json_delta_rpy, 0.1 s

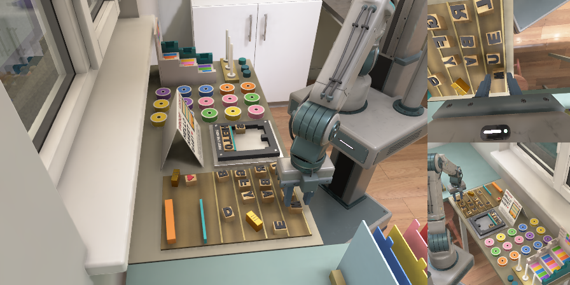R 475 235 41, 0 0 -100, -90 45 0, 35. Base. Camera 883 545 633, -39 -65 -65, -85 53 -2

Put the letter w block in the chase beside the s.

{"arm": {"position": {"x": -0.6, "y": 0.3, "z": -3.5}}}
